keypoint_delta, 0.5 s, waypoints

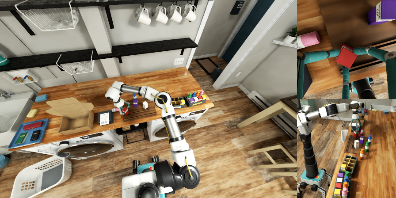R -228 823 481, 9 98 16, 85 1 -52, 35, tips 0 -22 198, 21 11 198, -23 11 199. Camera 1936, 0 80 59, 100 0 0

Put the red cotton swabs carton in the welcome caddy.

R502449500511500492488500510t500506498i486495496m514494496
